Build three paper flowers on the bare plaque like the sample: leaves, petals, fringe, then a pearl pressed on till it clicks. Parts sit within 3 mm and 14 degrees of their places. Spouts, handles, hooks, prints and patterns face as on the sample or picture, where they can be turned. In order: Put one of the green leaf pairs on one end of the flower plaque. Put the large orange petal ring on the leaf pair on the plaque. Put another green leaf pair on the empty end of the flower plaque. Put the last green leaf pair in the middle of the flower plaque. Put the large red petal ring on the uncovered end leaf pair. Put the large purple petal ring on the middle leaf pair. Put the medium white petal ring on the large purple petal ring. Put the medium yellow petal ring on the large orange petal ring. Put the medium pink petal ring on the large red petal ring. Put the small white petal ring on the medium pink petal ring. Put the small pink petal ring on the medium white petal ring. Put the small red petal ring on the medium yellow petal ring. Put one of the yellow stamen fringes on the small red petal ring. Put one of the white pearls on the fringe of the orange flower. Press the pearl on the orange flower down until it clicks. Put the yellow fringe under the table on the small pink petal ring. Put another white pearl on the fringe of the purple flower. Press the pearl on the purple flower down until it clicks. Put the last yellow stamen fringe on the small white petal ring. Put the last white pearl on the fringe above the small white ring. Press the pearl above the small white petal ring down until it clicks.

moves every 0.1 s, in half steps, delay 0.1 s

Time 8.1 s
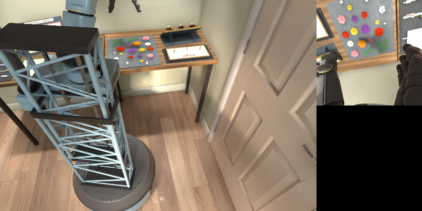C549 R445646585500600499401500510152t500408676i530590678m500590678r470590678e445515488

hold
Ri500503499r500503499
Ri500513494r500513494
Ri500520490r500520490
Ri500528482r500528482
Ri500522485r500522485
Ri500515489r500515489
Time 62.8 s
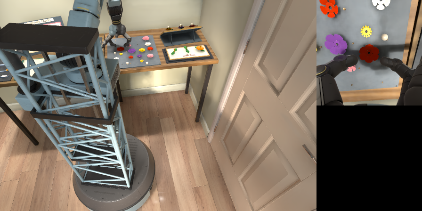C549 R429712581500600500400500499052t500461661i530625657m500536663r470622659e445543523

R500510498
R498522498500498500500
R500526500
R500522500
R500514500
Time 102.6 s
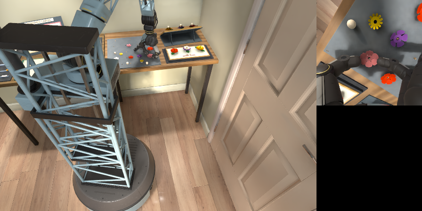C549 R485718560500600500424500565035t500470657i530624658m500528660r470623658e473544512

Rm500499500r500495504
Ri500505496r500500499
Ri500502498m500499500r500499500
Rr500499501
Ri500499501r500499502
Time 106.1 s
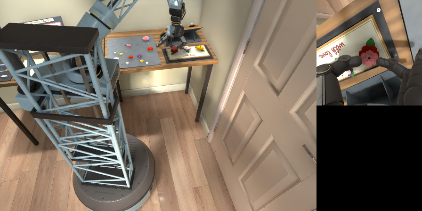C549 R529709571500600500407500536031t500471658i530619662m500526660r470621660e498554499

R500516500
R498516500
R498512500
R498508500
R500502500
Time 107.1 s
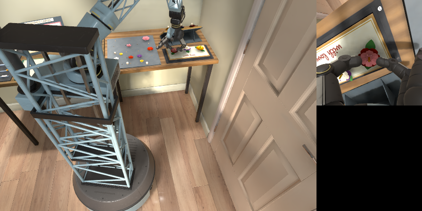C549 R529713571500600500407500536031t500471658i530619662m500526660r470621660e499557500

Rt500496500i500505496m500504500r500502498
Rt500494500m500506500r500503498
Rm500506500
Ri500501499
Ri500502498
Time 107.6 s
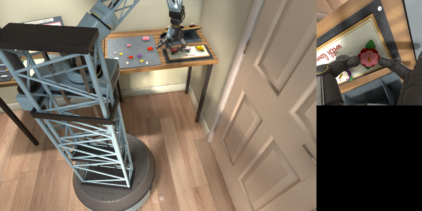C549 R529713571500600500407500536042t500467657i530623659m500532660r470625657e499557500

hold
hold
R500484500i500503497
R494468497500502500500
R465452492500512500500
R429448486500524502500
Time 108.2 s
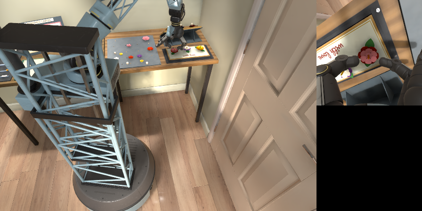C549 R527709570500600500407500537044t500465657i530623659m500533660r470624657e498554499

R395464482500544502500
R376486476498562500500
R368496475498568500500
R366498475500570502500
R372498473500568502500
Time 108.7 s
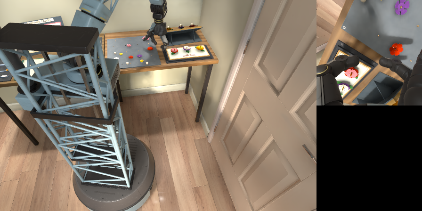C549 R497702565500600501437500577044t500465658i530622659m500533660r470624657e477538503

R378500476498564502500
R382500478498560502500
R386500477500558502500
R390500477500558500500
R392498480500556500500
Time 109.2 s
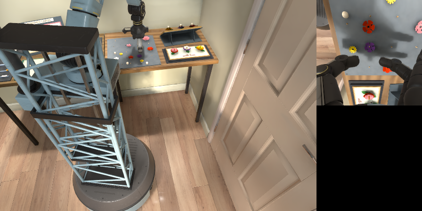C549 R464702558500600501492499600044t500465658i530622659m500533660r470624657e451530508

R392500480500556502500
R396504480500554502500
R396506480498554502500
R404518481498548502500
R421536485500538500500
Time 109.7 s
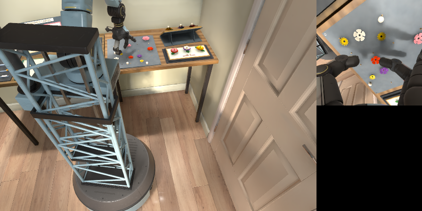C549 R438703553500600500539500592044t500465658i530622659m500533660r470624657e426527510

R447546488500526500500
R474540495
R492524499
R500510500
hold
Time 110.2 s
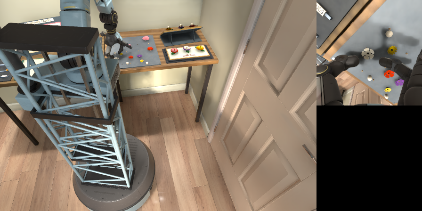C549 R426712550500600500557500582044t500465658i530622659m500533660r470624657e417533517

hold
hold
R498510498t500503500i500502498m500497500
R497520494i500501499m500498500r500499500
R498524496i500500499r500498502
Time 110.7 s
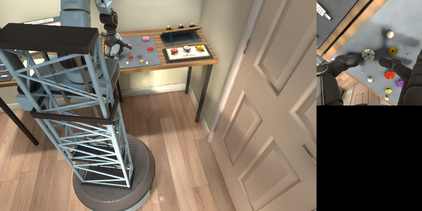C549 R425713550500600500557500582043t500466658i530622659m500533660r470624657e417533518

R500522496i500503497m500498500r500501499
R500516498i500503497r500500501
R500510500i500505495m500499500r500501499
Rt500501500i500504496m500499500r500500499
Ri500505496r500502498
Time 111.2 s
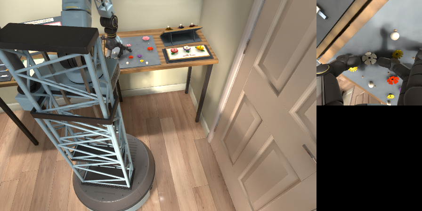C549 R425718549500600500557500582038t500468658i530620661m500530660r470623658e418537522

Rr500501499
hold
Rt500501500m500499500
Rt500505500m500495500
R500502500i500502498
Rm500495500
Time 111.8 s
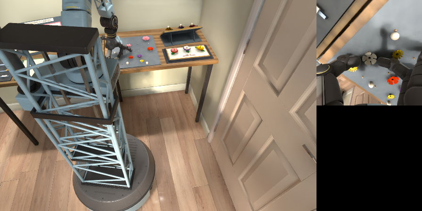C549 R425718549500600500557500582035t500469658i530623659m500528660r470625657e419537522

R500500500t500503500m500497500
Rt500503500
Rt500499500r500499501
Ri500501499r500497503
Rt500499499i500500499m500498499r500495504
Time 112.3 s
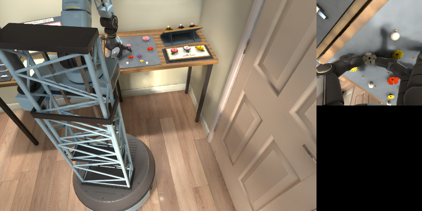C549 R425718549500600500557500582026t500474658i530622659m500523660r470625657e419537522

Ri500499500r500495504
Rm500498500
Rr500498502
hold
Rt500501500i500505496
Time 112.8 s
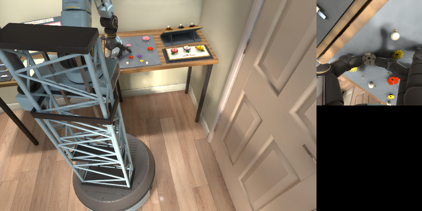C549 R425718549500600500557500582026t500473657i530616665m500522660r470619661e419537522

hold
hold
R500492500
R500482500m500498499
R502466500t500501500m500499500
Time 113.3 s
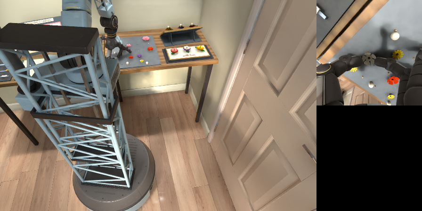C549 R425718549500600500557500582025t500473657i530619662m500521660r470618663e418537521

R510450501500498500500
R542436505500488500500
R576434507500476500500t500501500
R600456509500466500500
R609482512498460500500
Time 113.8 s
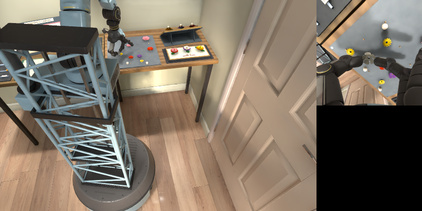C549 R434704550500600500549500587023t500474658i530619662m500521660r470618663e422527511

R613498515498458500500r500501499
R615500517500456500500i500502498
R617500517500454500500m500501500
R617500519500454498500r500501499
R619502520500454498500i500504497r500502499
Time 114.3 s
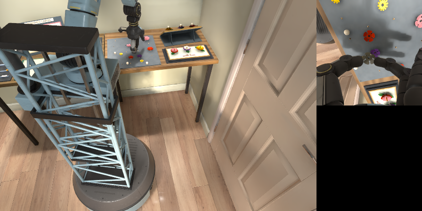C549 R464702554499600500509500600023t500474658i530619662m500521660r470619662e447528508

R624500522500452500500
R630500525502450500500
R632500527502448498500t500501500m500499500e589534482
R630500529502448498500i500499500e584540483
R625500530500448498500i500499501
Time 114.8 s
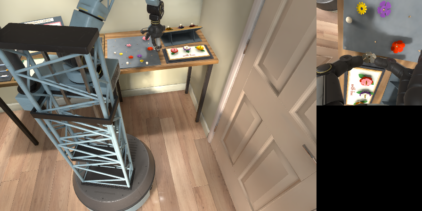C549 R499702561500600500463500593024t500474658i530622659m500522660r470621660e472536503

R622502528500452498500i500497502
R606500526502460498500
R582500521502470498500i500499501
R555500514500484498500m500501500
R531500510i500501499r500501499
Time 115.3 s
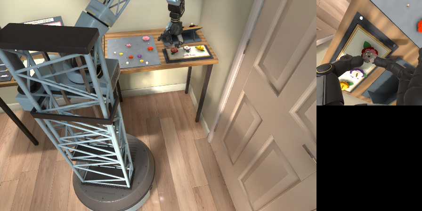C549 R527702568500600500430500572023t500475658i530619662m500521660r470621660e492548499

R511498505i500501499
R502500500502500500500
hold
R500500500500500500500
hold
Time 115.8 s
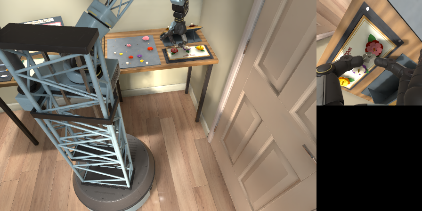C549 R533702569500600501427499568023t500475658i530621660m500522660r470622660e495550498

hold
R491506505500492500500
R485510510500484500500
R485516510500482500500
R489518509500484500500i500501499
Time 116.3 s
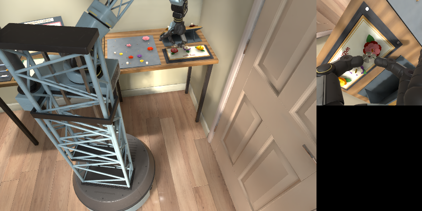C549 R531703571500600500423500564023t500475658i530621660m500522660r470622660e495550499

R493518505
R496516502500498500500
R498514500
R500514500
R500516500
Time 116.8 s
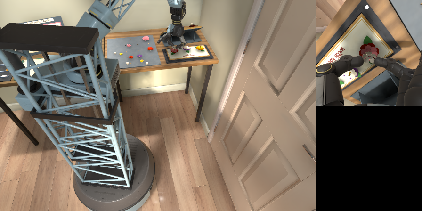C549 R529707572500600500419500558023t500475658i530622659m500522660r470622660e496553501

R498516500
R498514500m500498500
R498510500
R498506500
Rm500501500
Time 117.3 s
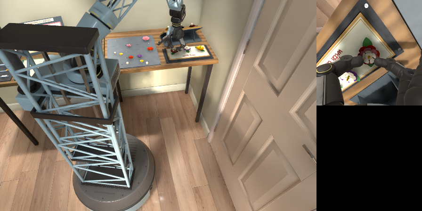C549 R529711572500600500419500558023t500475658i530622659m500521660r470622660e496556502

R500500500m500499500
hold
hold
Rt500498500m500502500r500501499
Rt500495500i500502498m500506500r500502498
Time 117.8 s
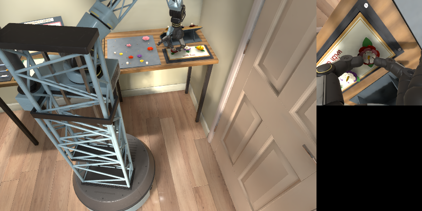C549 R529712572500600500419500558022t500475658i530622659m500520660r470622660e496556503

Rt500494500m500509500r500503497
Rt500495500i500502498m500508500
hold
Rt500498500
hold
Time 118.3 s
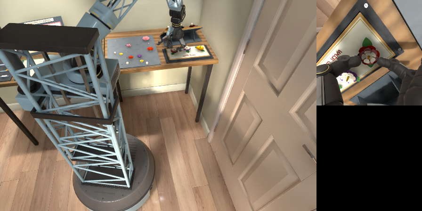C549 R529712572500600500419500558036t500469658i530624657m500529660r470624657e496556503

hold
hold
hold
R500494498
R502484498
R500474500
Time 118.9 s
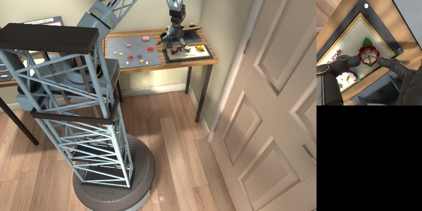C549 R529712572500600500419500558038t500468658i530624657m500530660r470625657e496556502

R492468503
R458464511500504500500
R421466519500510500500
R390478528500516500500
R378492532498522500500
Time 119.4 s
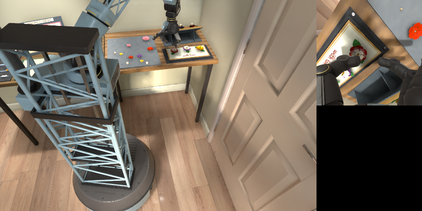C549 R518703575500600501422500562038t500468658i530624657m500530660r470625657e490548502

R374498532498524500500
R371500534500524500500
R372498532500522500500
R372500532500522502500
R374500532500524502500
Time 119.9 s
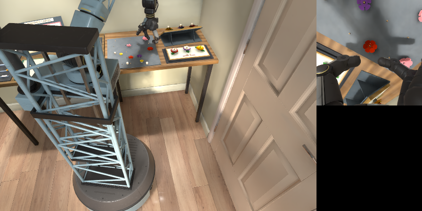C549 R486702582500600500436500577038t500468658i530624657m500530660r470625657e468542513

R372500532500524502500
R374504532500522500500
R382514531500520500500
R407532524500516500500
R438544515500510500500
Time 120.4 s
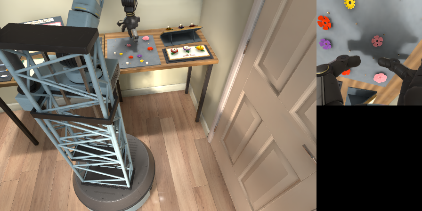C549 R452704591500600500454500589038t500468658i530624657m500530660r470625657e446542522

R467542506
R488530503502502502500
R498514500
R502504500
hold
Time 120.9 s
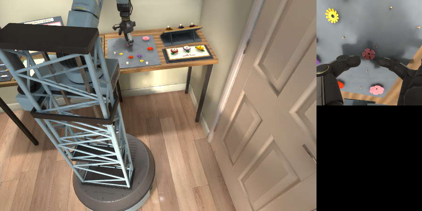C549 R443713593500600500459500591038t500468658i530624657m500530660r470625657e440548528

hold
R500510498500498500500
R500520496500496500500
R500524498500496500500
R502522498
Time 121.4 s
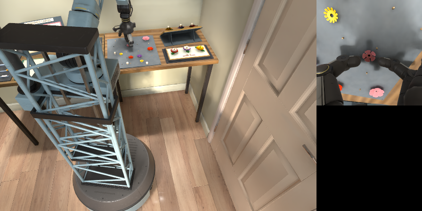C549 R443715593500600500458500591038t500468658i530624657m500530660r470625657e441549529

R502516500
R500510500
hold
hold
hold
Rt500505500m500496500
